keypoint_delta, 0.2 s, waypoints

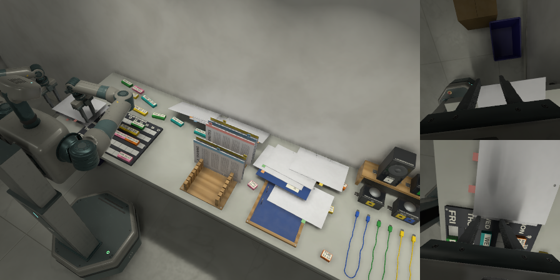R -741 1335 1266, 7 100 -5, 48 1 88, 54. L -1023 1355 1418, 5 100 -2, 48 0 88, 54. Base. Camera 1387, 1 77 63, 100 -2 0

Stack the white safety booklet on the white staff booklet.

R494517500496501510492499503 L504517498504501491508500499 B500500500
